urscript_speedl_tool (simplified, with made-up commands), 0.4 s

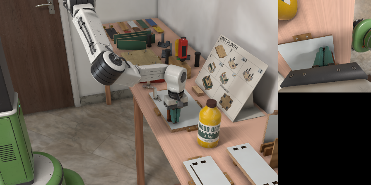R 139 840 1179, 0 100 0, -96 1 -29, 8. Camera 864, -1 51 86, 100 3 0

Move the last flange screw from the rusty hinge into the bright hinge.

speedl(in_tool([-0.001, -0.001, -0.114, 0.00, 0.00, 0.00]), a=5)
rq_move(255)
